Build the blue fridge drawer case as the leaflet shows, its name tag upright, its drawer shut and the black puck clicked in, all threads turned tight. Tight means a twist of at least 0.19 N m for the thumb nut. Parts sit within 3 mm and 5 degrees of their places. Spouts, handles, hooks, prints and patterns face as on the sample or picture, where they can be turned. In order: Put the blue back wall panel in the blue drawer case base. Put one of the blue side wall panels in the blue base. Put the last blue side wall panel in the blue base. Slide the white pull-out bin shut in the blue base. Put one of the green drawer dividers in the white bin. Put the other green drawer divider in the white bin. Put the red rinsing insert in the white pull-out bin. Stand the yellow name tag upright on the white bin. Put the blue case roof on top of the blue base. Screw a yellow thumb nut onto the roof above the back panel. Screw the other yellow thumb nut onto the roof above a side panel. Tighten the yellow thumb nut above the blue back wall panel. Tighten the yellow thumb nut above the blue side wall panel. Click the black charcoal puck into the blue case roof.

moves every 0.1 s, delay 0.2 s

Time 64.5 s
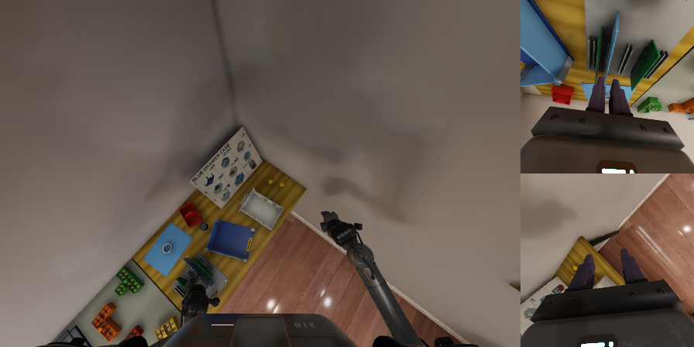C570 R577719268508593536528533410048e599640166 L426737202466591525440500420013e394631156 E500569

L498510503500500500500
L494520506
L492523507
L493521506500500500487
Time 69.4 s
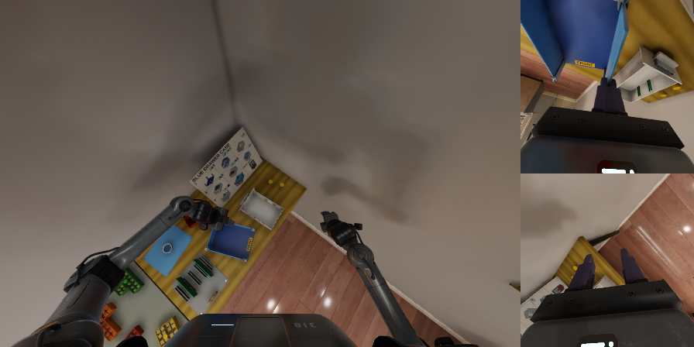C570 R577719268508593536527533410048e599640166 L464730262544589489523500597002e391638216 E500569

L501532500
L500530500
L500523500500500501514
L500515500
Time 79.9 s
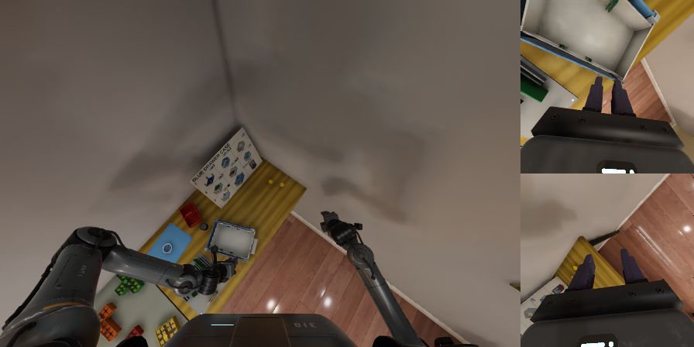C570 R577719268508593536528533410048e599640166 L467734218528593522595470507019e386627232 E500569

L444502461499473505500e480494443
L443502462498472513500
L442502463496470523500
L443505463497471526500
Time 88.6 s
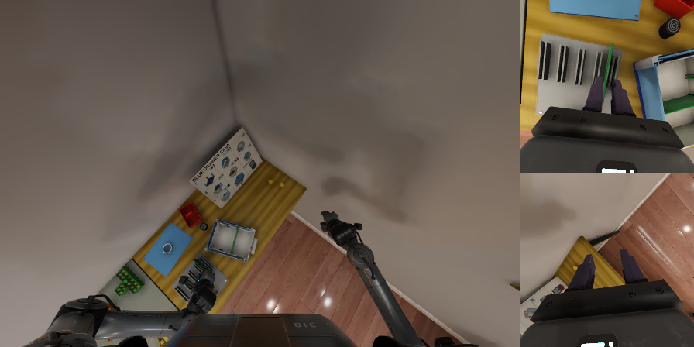C570 R577719268508593536528533410048e599640166 L431742206467591526560500580019e388638192 E500569

L492521506499500500481
L495514503
L498506501
hold
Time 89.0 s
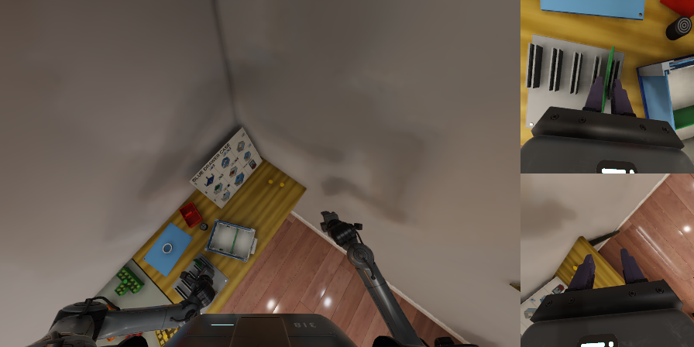C570 R577719268508593536528533410048e599640166 L427751209466591525560500580019e388639190 E500569

hold
hold
hold
hold
L500492501
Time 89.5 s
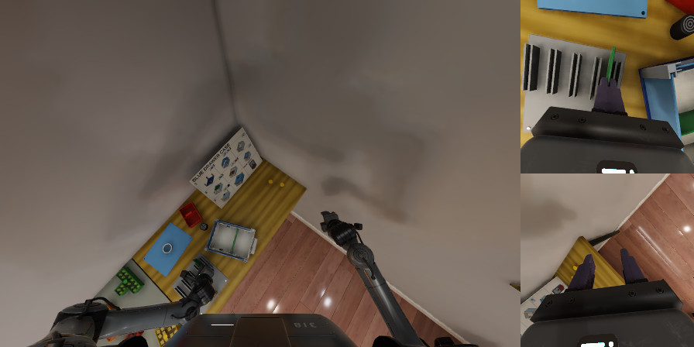C570 R577719268508593536528533410048e599640166 L427753209466591525560500580002e388639189 E500569

L500482501500501500500
L500470501500506500500
L503461503499513499500
L509457512498523498500
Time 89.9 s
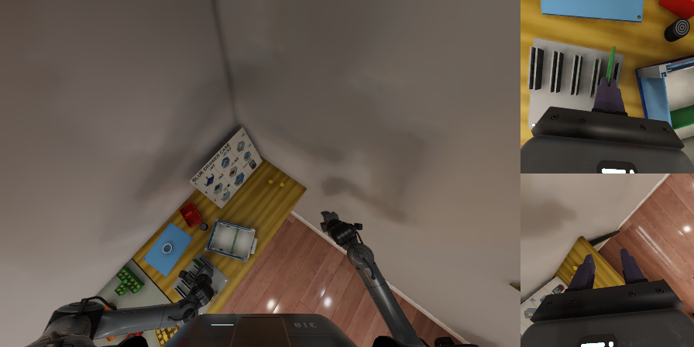C570 R577719268508593536528533410048e599640166 L427747209467591526562500579002e386637190 E500569

L515457522498532498500
L522467534500536498500
L529480542501536499500
L533491546503536500500
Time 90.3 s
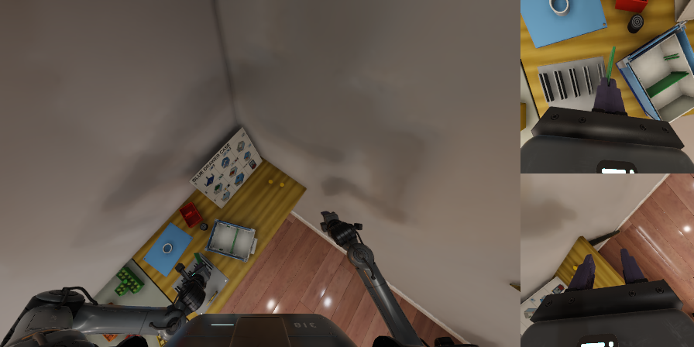C570 R577719268508593536528533410048e599640166 L431731214479592532583500555002e377629198 E500569

L533498547505536500500
L529506542505532500500
L525511536505526500500
L517515523503517500500
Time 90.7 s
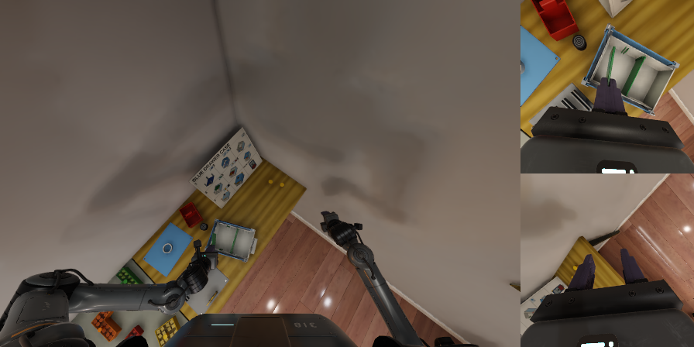C570 R577719268508593536527533410048e599640166 L445726236502590543600499497002e375625208 E500569

L508516511501508500500
L502510504501502500500
hold
hold
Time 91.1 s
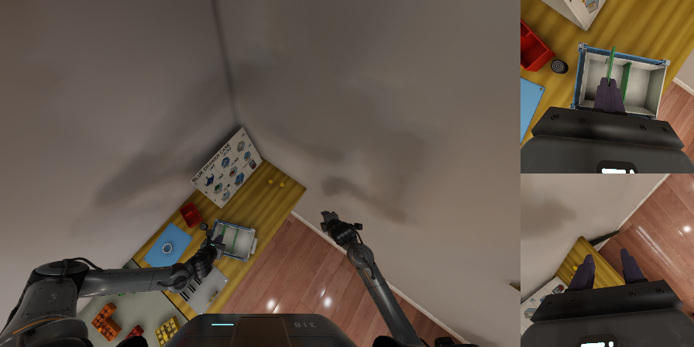C570 R577719268508593536528533410048e599640166 L451732245511589545597500476002e377627214 E500569

hold
L500505499
L499510499
L499510499
L499507498
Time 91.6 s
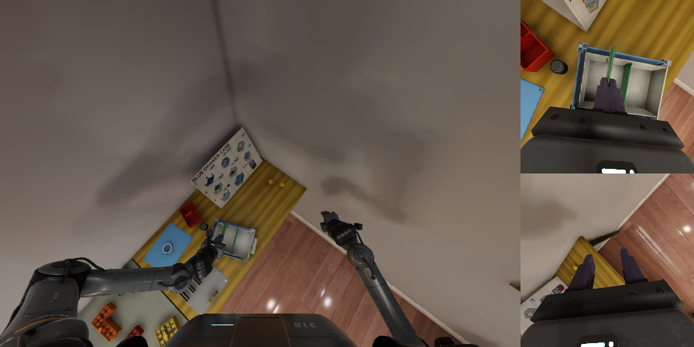C570 R577719268508593536527533410048e599640166 L451733245511588546597500476002e378628214 E500569

L500506499498500500500
L501507501496500501500
L501509503496500501500
L500513502497500501500
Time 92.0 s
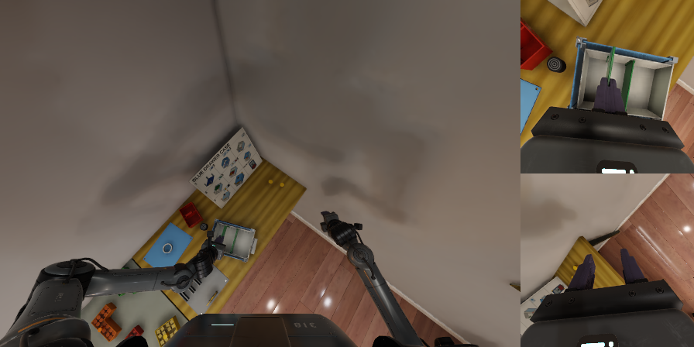C570 R577719268508593536527533410048e599640166 L451737245511589545597500476002e380629214 E500569

L499520500
L500525500
L500523500e513510503
L500517499500500500514
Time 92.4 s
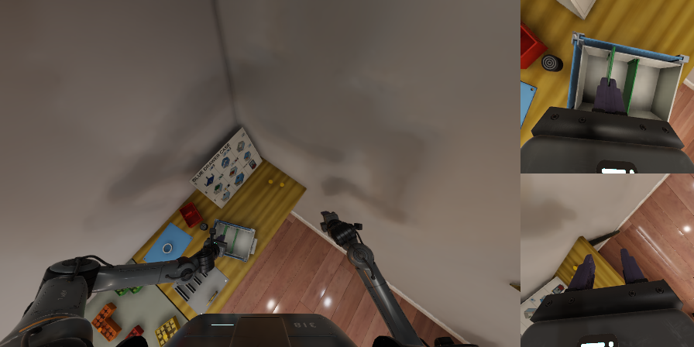C570 R577719268508593536527533410048e599640166 L451743245510591541597500476002e382631215 E500569

L499510500
L500506499
hold
hold
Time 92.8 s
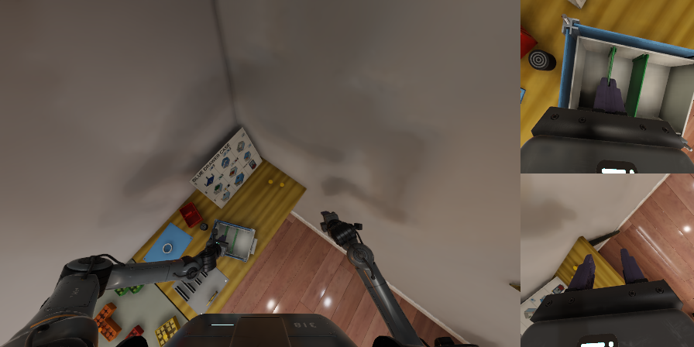C570 R577719268508593536528533410048e599640166 L451751245510591541597500476002e387635216 E500569

hold
hold
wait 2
L499491496
L496480492
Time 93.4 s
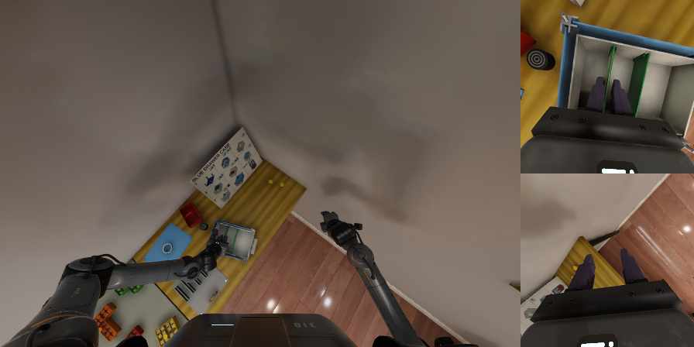C570 R577719268508593536528533410048e599640166 L451752245510591541597500476016e387635216 E500569

L489469490499502501500
L481463492500505504517
L466470504501506510500
L453482517501508516500
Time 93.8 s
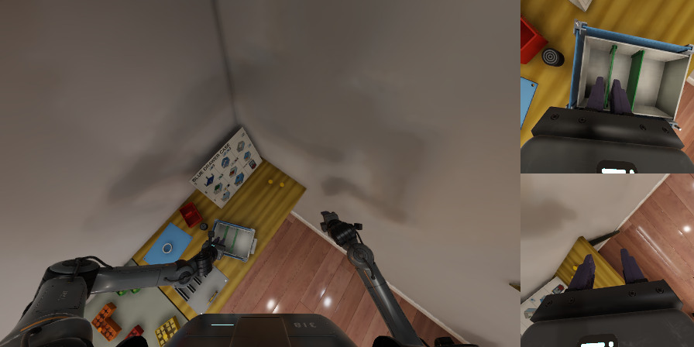C570 R577719268508593536528533410048e598640166 L448742242509591540597501474016e381630215 E500569

L448492526500510515500
L449497529499512511500
L450500529498514505500
L452501530497516500500
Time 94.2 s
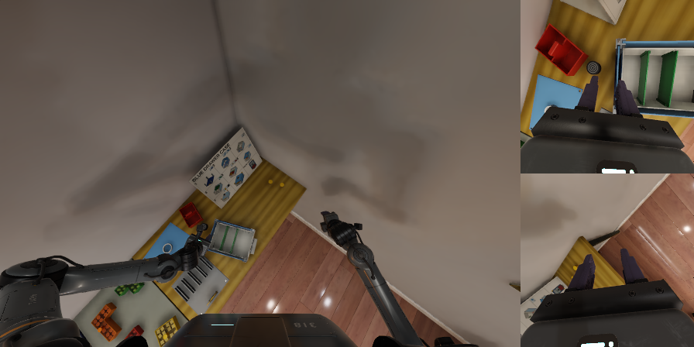C570 R577719268508593536528533410048e599640166 L428735249496592540590520461033e371619216 E500569

L454501529495520492500
L458502528494522486500
L461506527495521485500
L469512526497518487500
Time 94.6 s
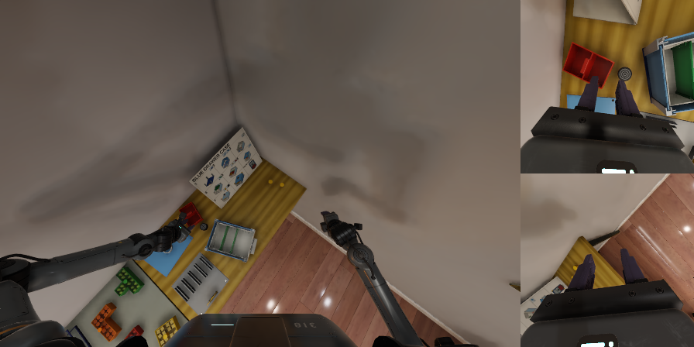C570 R577719268508593537528533410048e599640166 L407735262512593534576513437033e364607216 E500569

L485516519499511492500
L497516511500505497500
L502511504500502499500
hold
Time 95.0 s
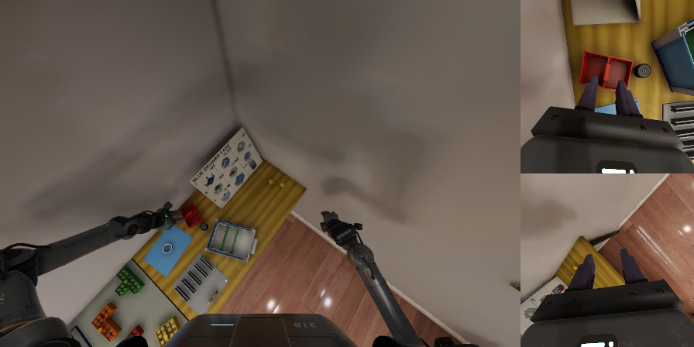C570 R577719268508593537527533410048e599640166 L395741272533591526562500421033e366607221 E500569

hold
L500500500
L501502500
L504510502
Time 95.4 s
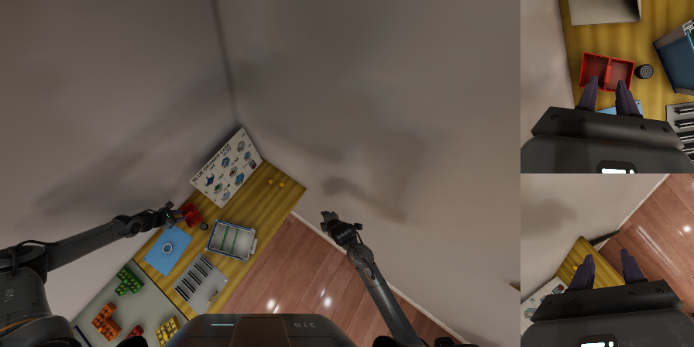C570 R577719268508593536528533410048e599640166 L396742272534591526561500421033e368610223 E500569

L507519505
L509523506
L508521506500499500467
L505514504
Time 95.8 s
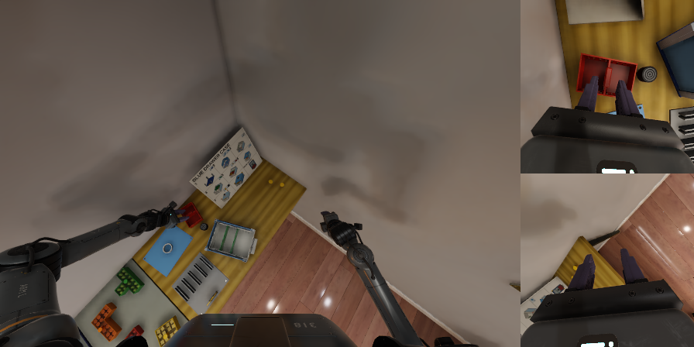C570 R577719268508593536527533410048e599640166 L398748274534591526561500421033e371614225 E500569

L502506502
L500502501
hold
hold
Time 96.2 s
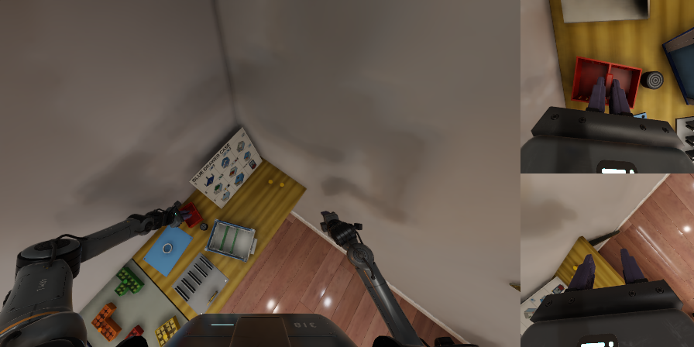C570 R577719268508593536528533410048e599640166 L400753275533591526562500421011e376620227 E500569

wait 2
L500491500
L500479500500501500500
L499464500500503500500
L501453499499505501500e475461496
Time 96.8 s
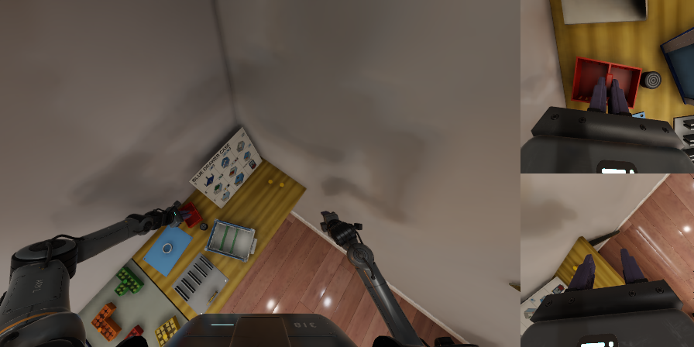C570 R577719268508593536528533410048e599640166 L400751275533591526562500421011e375618226 E500569

L509448495499510501500e476458495
L520449491499514501500
L534461483499516501500
L546475478499517500500
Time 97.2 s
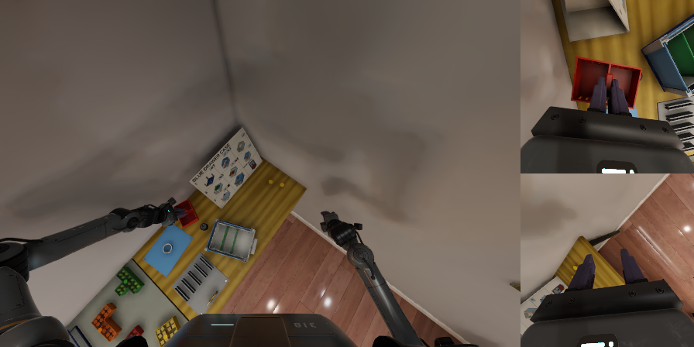C570 R577719268508593537528533410048e599640166 L402730274534592521552500415011e365603224 E500569

L553487475499517500500
L554495474500516500500
L555499474500516500500
L554501474499516500500
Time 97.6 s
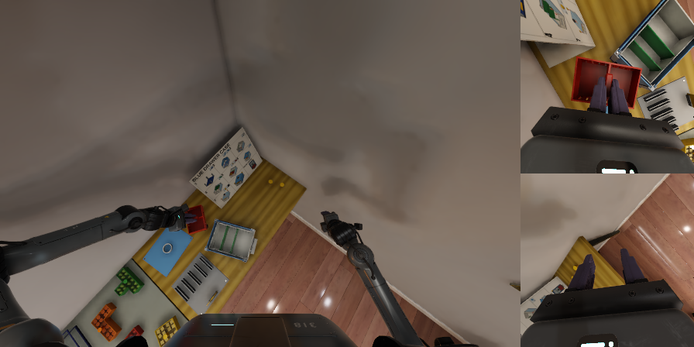C568 R579712278509593536526533409048e600634175 L425714276537592511528500404011e364590235 E500569

L554500475499516499500
L554500474499516498500e520517522
L554500473500516498500e523518524
L553501474500516498500
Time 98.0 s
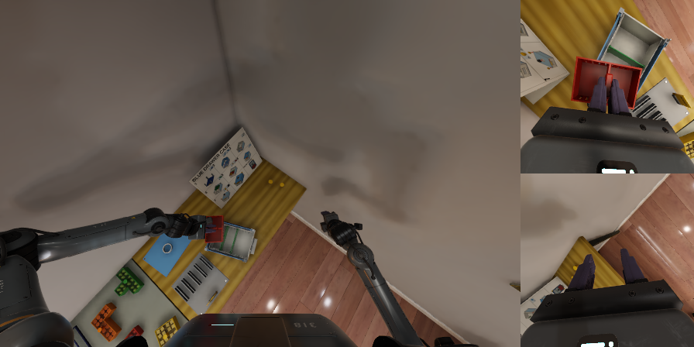C568 R579712278509593536526533409048e600634176 L450714264539592501503499400011e370597242 E500569

L550505475500514498500
L546510479500511498500
L531515485500507499500
L515516493
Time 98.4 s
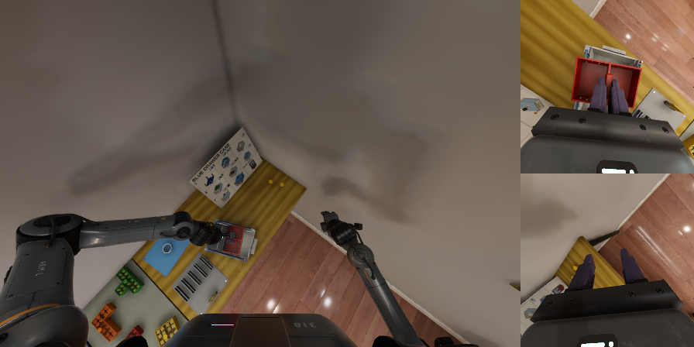C568 R579712278509593536526533409048e600634175 L470715254541591492482500402011e381606252 E500569

L504511498
hold
hold
hold
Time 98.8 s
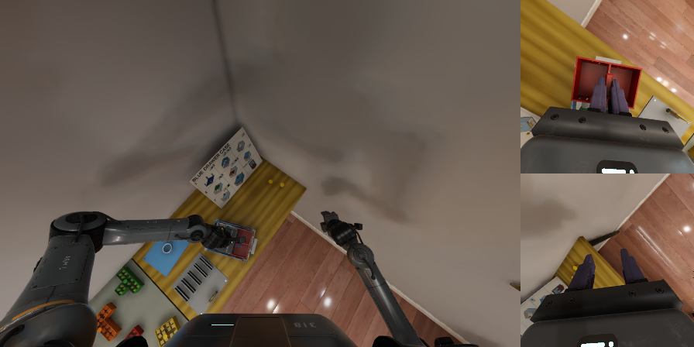C568 R579712278509593536526533409048e600634176 L479721250541591490476500403011e389613255 E500569

L499508499500501500500
L498516499
L499517499
L500515500
L500516500
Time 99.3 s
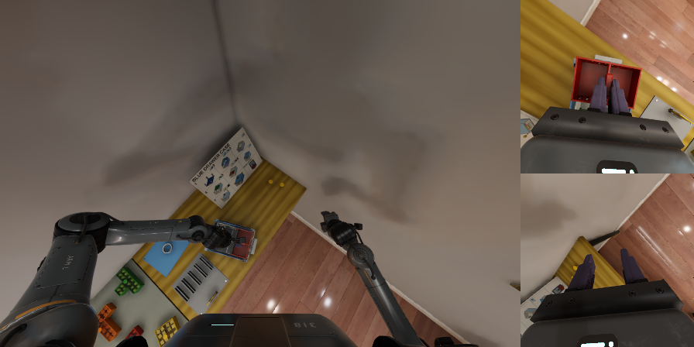C568 R580712278509593536526533409048e600634175 L479725250541591489475500403011e391615255 E500569

L500519500
L500523501
L500526500
L500522500
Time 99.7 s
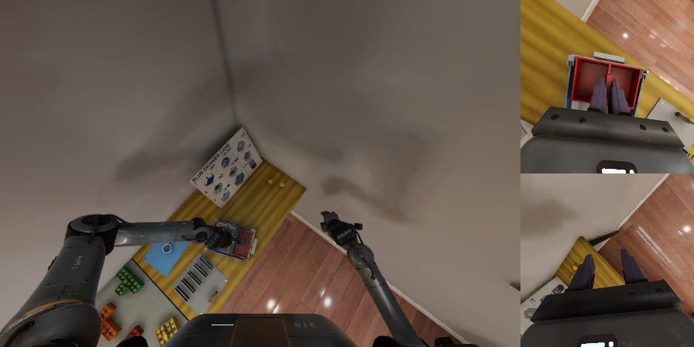C568 R579712278509593536526533409048e600634175 L479733250541591490475500403011e394618254 E500569

L500517500500500500515
L500510501
L499505500
hold
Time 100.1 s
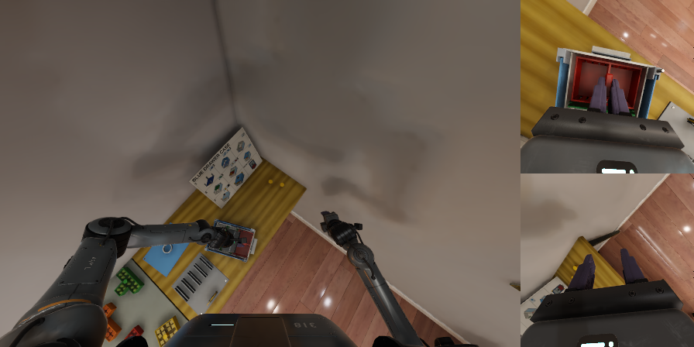C568 R579712278509593536526533409048e600634176 L479743250541591489475500403011e399623253 E500569

hold
L500500500
hold
hold
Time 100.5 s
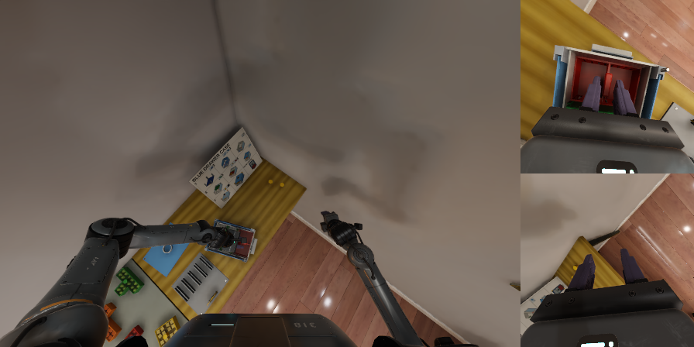C568 R579712278509593536526533409048e600634175 L479744250541591489476500403026e400624253 E500569

hold
L496490501
L490479502
L480468497500495502500
L475463488500488502494
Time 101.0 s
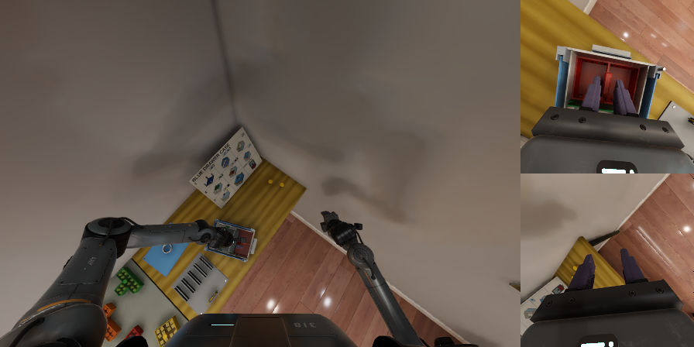C568 R580712278509593536526533409048e600634176 L478741250541591489475500403026e399623253 E500569

L474472471504480500500
L475483458508472499500
L475492447506469500500
L475498445502469501500
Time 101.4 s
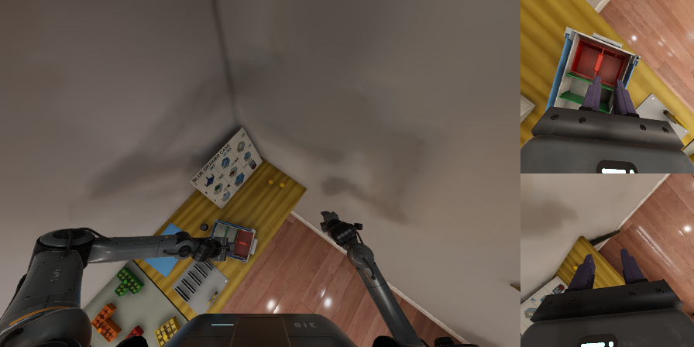C570 R577719269508593537528533410048e599640166 L465734231541591503499504400020e381621233 E500569

L475501445497470503500
L475502442493471506500e499508467
L474504440487472511500
L475507439482474515500
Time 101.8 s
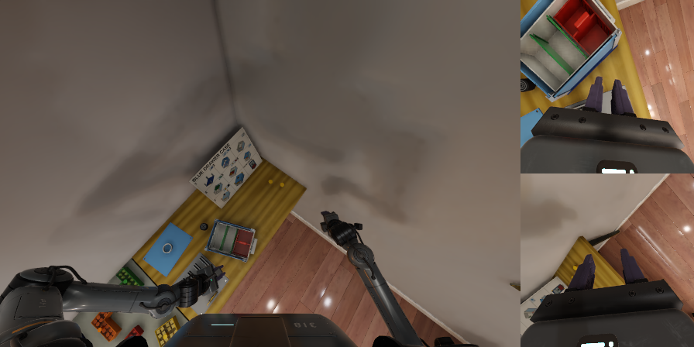C568 R579712278509593536526533409048e600634175 L456726218532593519543504410020e374615223 E500569

L477516447483477516500
L480525456487481514500
L488527473493487509500
L495523488498494504500
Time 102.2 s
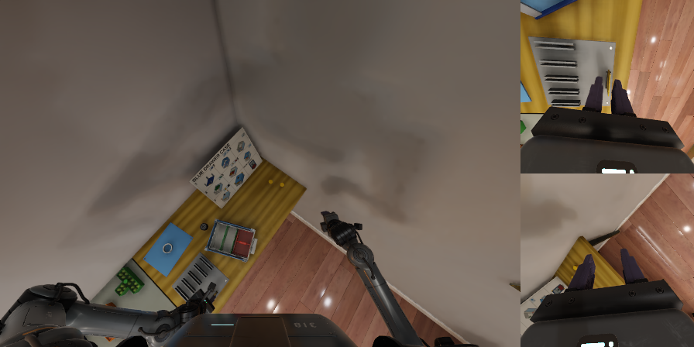C570 R577719268508593536527533410048e599640166 L444738182506600503574498433020e374626201 E500569

L499513497
L500504499
hold
hold
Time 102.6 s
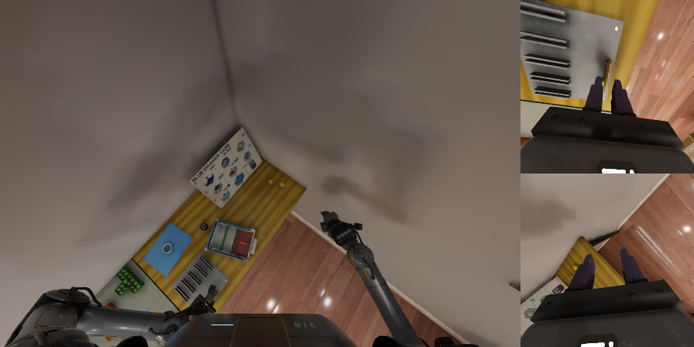C570 R577719268508593536528533410048e599640166 L442746176500600500580500440020e379631198 E500569

L500507500
L500515501500500501500
L501518501
L501516500500500500480
L500511500
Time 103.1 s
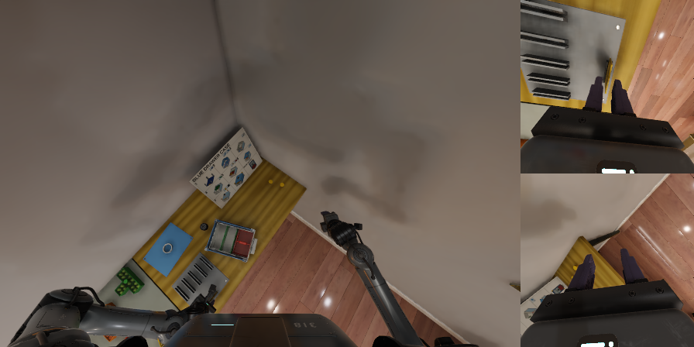C570 R577719268508593536527533410048e599640166 L442750176500600500580500440020e381633198 E500569

L500505500
L500502500
hold
hold
